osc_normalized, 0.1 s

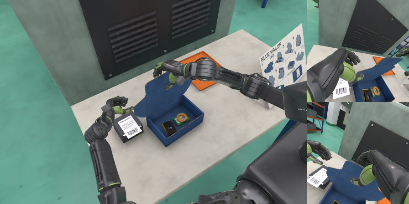R 576 40 323, 35 28 -89, 92 5 38, 55, tips 15 12 124, 21 82 125, 4 82 125, -12 82 122, -27 84 109. L 617 193 245, -2 -89 -45, -100 2 -1, 36, tips 15 -21 124, 21 -72 125, 4 -72 125, -12 -72 122, -27 -75 109. Base. Camera 36 421 989, 54 -33 -77, -58 -81 -6

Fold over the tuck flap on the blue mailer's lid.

[0.013, -0.005, -0.003, 0.000, 0.000, 0.000, -0.16, 0.000, 0.000, 0.000, 0.000, 0.000, 0.000, 0.000, 0.000, 0.000, 0.000, 0.000, 0.000, 0.000, 0.000, 0.000, 0.009, -0.009, -0.003, -0.006, -0.007, 0.007, 0.25, 0.000, 0.000, 0.000, 0.000, 0.000, 0.000, 0.000, 0.000, 0.000, 0.000, 0.000, 0.000, 0.000, 0.000, 0.000, 0.000, 0.000, 0.000]
